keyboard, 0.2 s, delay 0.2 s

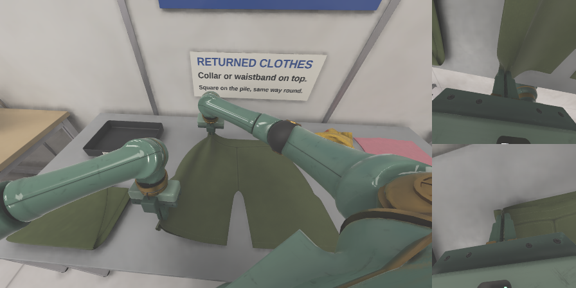R -19 509 589, 1 94 34, 100 1 -7, 5. L -148 461 182, -1 98 -17, 100 0 -8, 4. Base. Head -30 45. Camera 574, 0 71 71, 100 0 0

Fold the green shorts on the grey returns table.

R> d8 r11 s1 j1 x5 L> d16 r19 s1 x4
